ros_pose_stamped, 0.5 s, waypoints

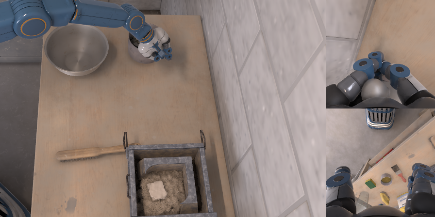R 447 25 1197, 0 0 -100, 0 100 0, 115, tips 0 -72 116, 15 70 117, -15 70 117. L 388 822 1001, 40 41 -82, -16 -85 -50, 0, tips 0 3 114, 19 -3 117, -18 -3 117. Camera 851 60 2134, -25 45 -86, 76 64 12
right_pose: {position: {x: 0.4469, y: 0.0255, z: 1.1968}, orientation: {x: 0.000, y: -1.000, z: 0.000, w: 0.000}}
right_gripper: {position: 0.1146}
right_thumb: {thumb_x: 0.0000, thumb_y: -0.0716, thumb_z: 0.1158}
right_index: {index_x: 0.0153, index_y: 0.0704, index_z: 0.1174}
right_middle: {middle_x: -0.0153, middle_y: 0.0704, middle_z: 0.1174}
left_pose: {position: {x: 0.3875, y: 0.8222, z: 1.0006}, orientation: {x: -0.945, y: 0.132, z: -0.178, w: 0.240}}
left_gripper: {position: 0.0000}
left_thumb: {thumb_x: 0.0000, thumb_y: 0.0033, thumb_z: 0.1138}
left_index: {index_x: 0.0186, index_y: -0.0026, index_z: 0.1169}
left_middle: {middle_x: -0.0183, middle_y: -0.0028, middle_z: 0.1170}

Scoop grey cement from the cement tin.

right_pose: {position: {x: 0.4471, y: 0.0253, z: 1.1969}, orientation: {x: 0.000, y: -1.000, z: 0.000, w: 0.000}}
left_pose: {position: {x: 0.3875, y: 0.8221, z: 1.0006}, orientation: {x: -0.945, y: 0.131, z: -0.178, w: 0.240}}
left_thumb: {thumb_x: 0.0000, thumb_y: 0.0049, thumb_z: 0.1147}
left_index: {index_x: 0.0156, index_y: -0.0026, index_z: 0.1169}
left_middle: {middle_x: -0.0156, middle_y: -0.0030, middle_z: 0.1171}
